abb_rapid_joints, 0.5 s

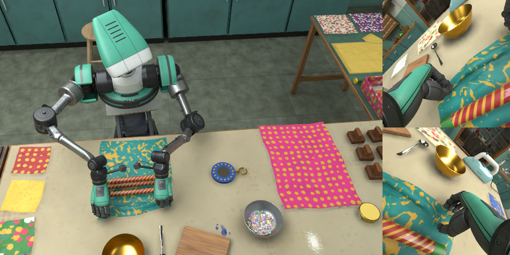R joints 111 37 -102 84 -113 63 -120, 669 -158 884, -3 1 -100, 100 -9 -3, 46, tips 15 17 125, 21 78 125, 4 77 125, -13 78 122, -28 80 109. L joints 73 17 -47 77 31 -80 34, 683 69 875, 2 0 -100, -99 11 -2, 0, tips 15 -39 125, 22 -50 126, 5 -49 126, -13 -47 122, -28 -48 109. Torso joints 175. Base. Camera 1478 26 2270, -65 14 -75, 20 98 1
T_ROB_R: MoveAbsJ [110.5,37.5,-102.2,83.9,-112.8,62.6,-120.2], vmax, fine, tool0;
T_ROB_R: g_MoveTo 45.7;
T_ROB_R: Set_thumb [15.2,16.6,124.6];
T_ROB_R: Set_index [20.9,77.5,125.2];
T_ROB_R: Set_middle [4.0,77.0,125.2];
T_ROB_R: Set_ring [-12.5,77.8,121.7];
T_ROB_R: Set_little [-27.9,80.0,109.4];
T_ROB_L: MoveAbsJ [73.2,17.1,-47.5,77.1,31.2,-79.9,33.6], vmax, fine, tool0;
T_ROB_L: g_MoveTo 0.0;
T_ROB_L: Set_thumb [14.8,-39.3,124.8];
T_ROB_L: Set_index [22.0,-49.8,125.5];
T_ROB_L: Set_middle [4.9,-49.3,125.7];
T_ROB_L: Set_ring [-12.7,-47.1,121.8];
T_ROB_L: Set_little [-28.1,-48.5,109.4];
Set_torso [174.7];
Set_base [0.0,0.0,0.0];

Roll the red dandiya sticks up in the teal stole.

T_ROB_R: MoveAbsJ [109.5,37.3,-102.6,83.6,-113.6,61.7,-119.7], vmax, fine, tool0;
T_ROB_R: g_MoveTo 45.8;
T_ROB_R: Set_thumb [15.3,16.8,124.6];
T_ROB_R: Set_index [20.9,77.6,125.2];
T_ROB_R: Set_middle [4.1,76.4,126.0];
T_ROB_R: Set_ring [-12.5,77.6,121.2];
T_ROB_R: Set_little [-27.8,80.3,109.3];
T_ROB_L: MoveAbsJ [73.0,17.0,-47.6,76.8,31.2,-79.7,33.6], vmax, fine, tool0;
T_ROB_L: Set_thumb [18.5,-71.7,109.0];
T_ROB_L: Set_index [19.0,-30.8,116.5];
T_ROB_L: Set_middle [4.9,-40.2,120.8];
T_ROB_L: Set_ring [-12.7,-47.3,121.8];
T_ROB_L: Set_little [-28.0,-49.2,109.4];
Set_base [0.0,0.2,0.0];
